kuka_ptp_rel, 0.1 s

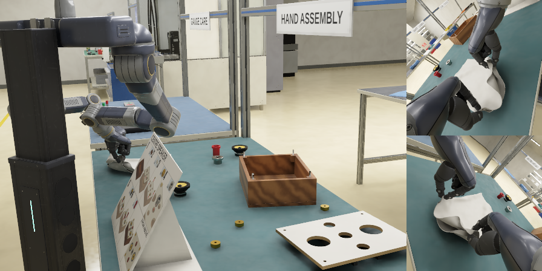R joints -18 45 -82 80 9 -100 106, 360 126 876, 0 0 -100, 97 -23 0, 0, tips 24 49 120, 22 64 128, 6 45 63, -10 43 56, -22 42 51. L joints 65 47 -84 79 83 -74 -74, 451 223 877, 0 0 -100, -16 99 0, 2, tips 15 -24 124, 19 -37 120, 6 -45 63, -10 -43 56, -22 -42 51. Torso joints 671. Base. Camera -1011 -1096 1412, 83 50 -24, 51 -86 -4

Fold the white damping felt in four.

L: GRIP(0.0)
